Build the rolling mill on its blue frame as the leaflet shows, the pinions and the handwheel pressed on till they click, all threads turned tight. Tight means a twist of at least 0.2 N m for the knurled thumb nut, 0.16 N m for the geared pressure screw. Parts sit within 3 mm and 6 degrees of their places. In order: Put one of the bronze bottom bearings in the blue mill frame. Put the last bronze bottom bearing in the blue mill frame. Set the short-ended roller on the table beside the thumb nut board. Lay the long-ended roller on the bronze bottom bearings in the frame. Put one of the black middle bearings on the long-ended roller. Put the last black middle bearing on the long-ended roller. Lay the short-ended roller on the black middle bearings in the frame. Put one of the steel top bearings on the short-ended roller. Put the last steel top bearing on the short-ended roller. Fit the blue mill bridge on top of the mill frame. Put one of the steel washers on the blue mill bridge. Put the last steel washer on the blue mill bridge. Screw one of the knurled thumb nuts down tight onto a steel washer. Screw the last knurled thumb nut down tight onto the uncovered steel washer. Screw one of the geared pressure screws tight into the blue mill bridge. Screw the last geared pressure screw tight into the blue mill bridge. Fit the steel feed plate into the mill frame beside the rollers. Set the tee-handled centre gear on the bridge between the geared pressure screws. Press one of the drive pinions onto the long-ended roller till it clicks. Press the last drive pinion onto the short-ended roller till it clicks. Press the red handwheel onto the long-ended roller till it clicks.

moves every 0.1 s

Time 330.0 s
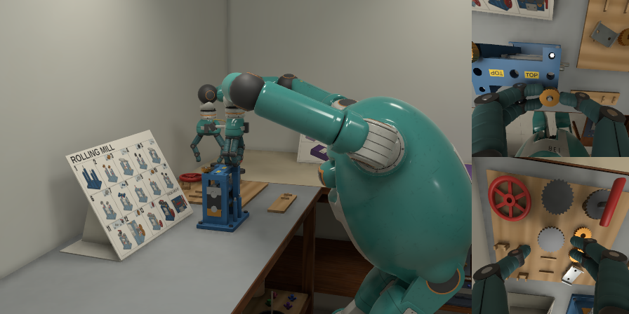C512 R475606756499600500599501485062t500460645i512539646m488539646e548543771 L500592674499600500530500595021t500520629i512483631m488482631e509530599

Lt500486491i500510494m500511493
Lt500488493i500509495m500510495
L499499499500514500500t500484491i500512494m500513494
L499499499500537500500t500484490i500512494m500514493
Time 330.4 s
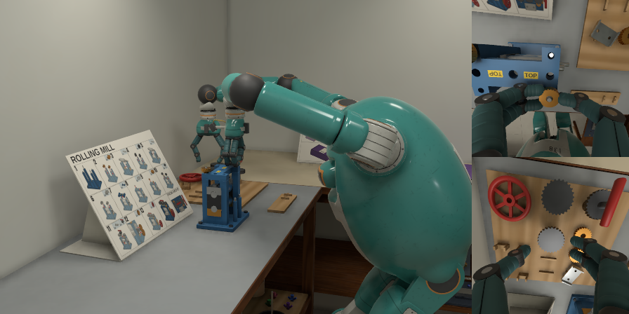C512 R475606756499600500599501485062t500460645i512539646m488539646e548543771 L500593674499600500538500593018t500518628i512484629m488483629e509530599

L499499499500544500500t500481489i500514493m500516492
L498499499500533500500i500514493
L498499499500522500500
L498499499500519500500
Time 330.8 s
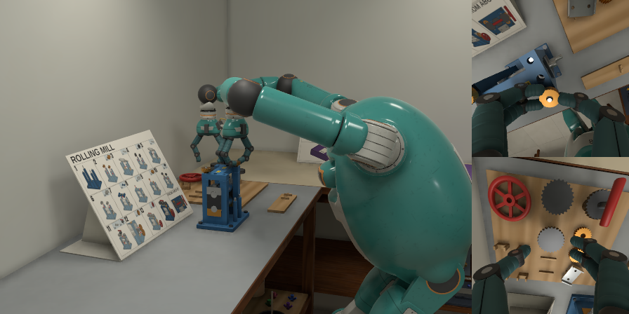C512 R475606756499600500599501485062t500460645i512539646m488539646e548543771 L500593674499600500578501563017t500518628i512484629m488484629e507534599

L498499499500519500500
L498499499500519500500
L498499499500519500500
L498499499500519500500
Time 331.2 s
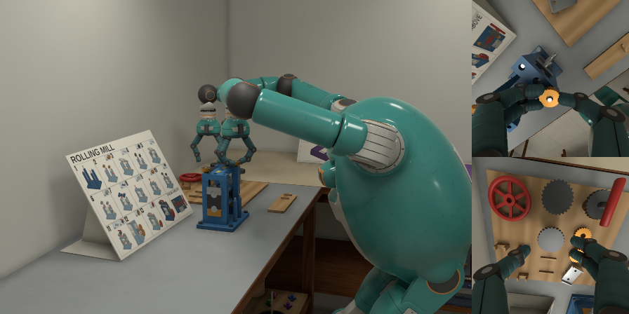C512 R475606756499600500599501485062t500460645i512539646m488539646e548543771 L500593673499600500592501539017t500518628i512484629m488484629e507535599

L498499499500519500500
L498499499500519500500e500500498
L498499499500519500500
L498499500500519500500
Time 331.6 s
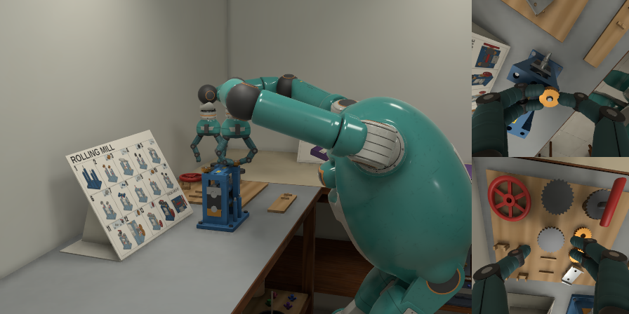C512 R475606756499600500599501485062t500460645i512539646m488539646e548544771 L500593673499600500599501516017t500518628i512484629m488484629e506536599

L498499500500519500500
L498499500500519500500
L498499500500516500500
L498499500501511500500
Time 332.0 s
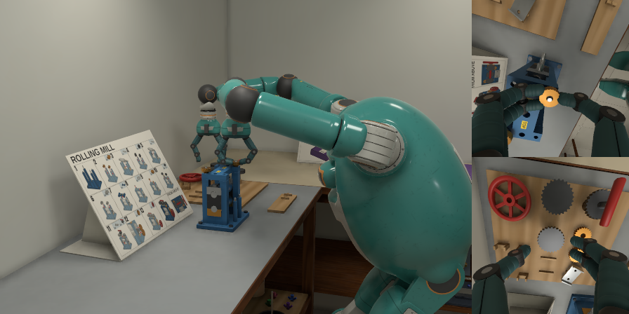C512 R475606756499600500599501485062t500460645i512539646m488539646e548543771 L500593673499600499599501487017t500518628i512484629m488484629e506537599

L498499500501508500500
L498499500500508500500
L498499500500508500500
L498499500500507500500
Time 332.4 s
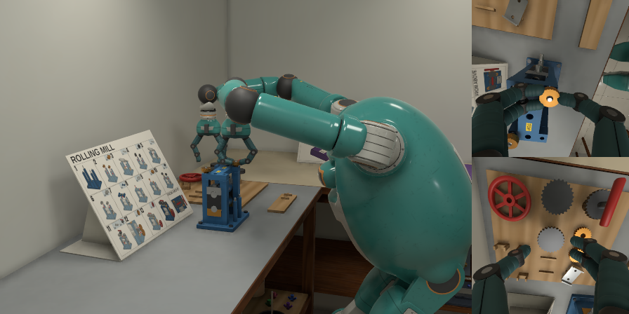C512 R475606756499600500599501485062t500460645i512539646m488539646e548543771 L500593673499600500597501477017t500518629i512484629m488484629e506538599

L498499500500507500500
L498499500500507500500
L498499500500507500500
L498499500500508500500
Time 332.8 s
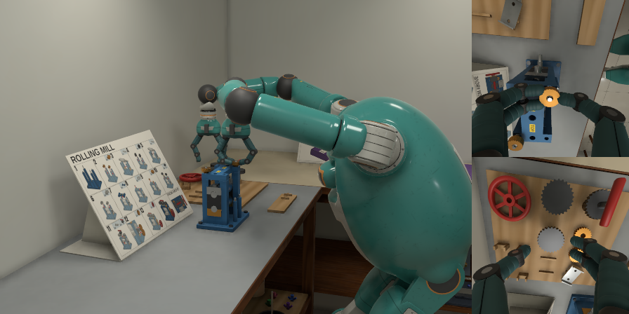C512 R475606756499600500599501485062t500460645i512539646m488539646e548543771 L500593673499600499595501469017t500518629i512484629m488485629e506539599

L498499500500508500500
L498499500500507500500
L498499500500507500500
L498499500500508500500
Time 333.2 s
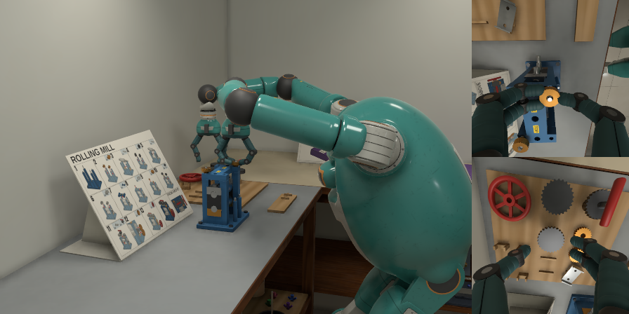C512 R475606756499600500599501485062t500460645i512539646m488539646e548543771 L500593673499600499592500460017t500518629i512484629m488485629e506539599

L498499500500508500500
L500500500500500500500
hold
hold
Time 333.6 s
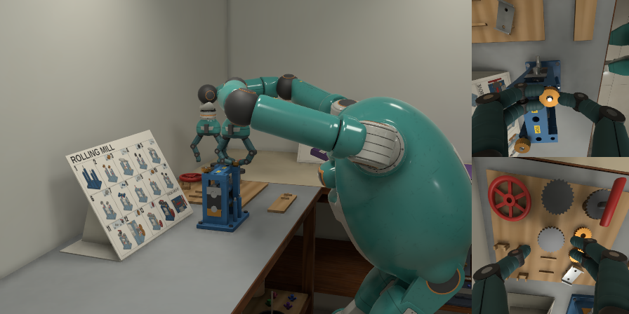C512 R475606756499600500599501485062t500460645i512539646m488539646e548543771 L500593673499600499591500459017t500518629i512484629m488485629e506539599

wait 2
Lt500482489i500513494m500513494
Lt500491496i500506498m500506498
Lt500501500i500501500m500500501
Lt500502500i500499500m500499500
Lt500503499i500498499m500497499
L500501500t500503499i500497499m500496499
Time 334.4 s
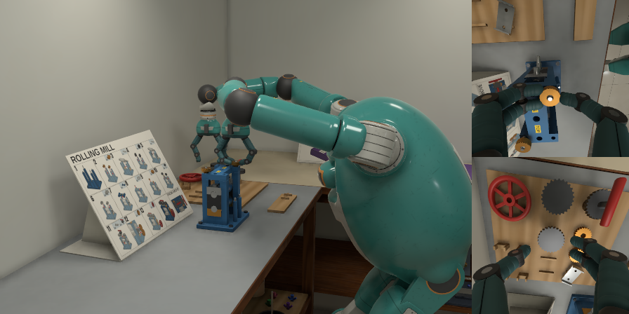C512 R475606756499600500599501485062t500460645i512539646m488539646e548543771 L500593673499600499591500458021t500521629i512482630m488483630e506539599

Lt500506501i500493500m500492500
Lt500506501i500493501
Lt500503501i500495501
hold
